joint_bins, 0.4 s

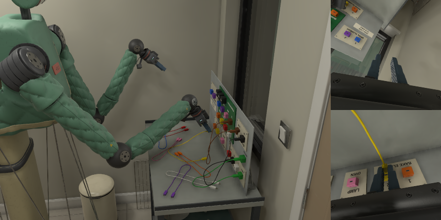R joints 34 -3 -40 78 -1 -80 40, 888 128 87, 54 0 -84, -1 100 0, 10. L joints 14 11 14 136 12 -104 18, 663 403 367, 72 8 -69, -30 93 -20, 24. Torso joints 914. Base. Camera 501 -1434 983, 8 90 -44, 99 -10 -2

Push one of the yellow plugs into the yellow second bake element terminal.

129 129 129 128 129 128 127 0 128 128 128 128 128 128 128 57 128 128 128 128
